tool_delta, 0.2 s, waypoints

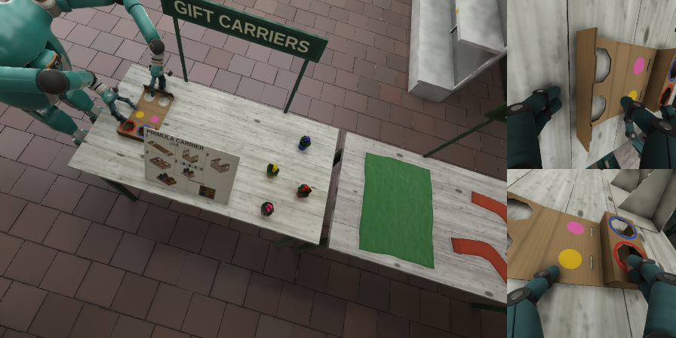R -518 1201 770, 71 58 -41, -22 -37 -90, 100, tips 0 -56 146, 12 59 147, -12 62 146. L -393 1198 926, -13 87 -48, -24 -49 -84, 87, tips 0 52 146, 12 -52 147, -12 -52 147. Base. Camera 1240, 11 92 37, 99 -12 0

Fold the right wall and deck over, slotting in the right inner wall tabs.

R492500506499498499503t500493500i500500500m500493502 L501507506497499500501t500499499i500501500m500499501 B500500500
